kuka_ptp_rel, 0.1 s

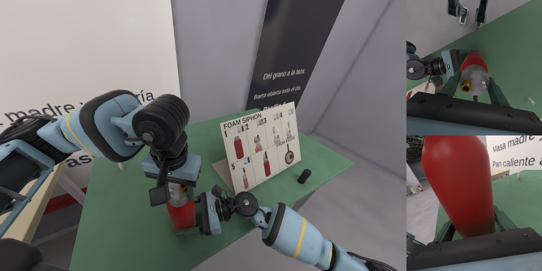R joints 70 20 -72 96 -62 42 -75, 368 129 55, -29 94 -19, 95 30 1, 76. L joints 114 35 -72 126 -82 104 -88, 371 120 201, 0 0 -100, 1 100 0, 59. Torso joints 404. Base. Head 12 37. Camera 200 18 523, 78 17 -60, 21 -98 0

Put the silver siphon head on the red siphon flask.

R: PTP_REL {A1 0.33, A2 0.10, A3 -0.03, A4 0.34, A5 -0.11, A6 -0.13, A7 0.38}
R: GRIP(64.2)
L: PTP_REL {A1 0.76, A2 0.07, A3 -0.27, A4 -0.02, A5 0.45, A6 -0.24, A7 -12.07}
L: GRIP(52.5)
SET_torso({t1 -1.8})
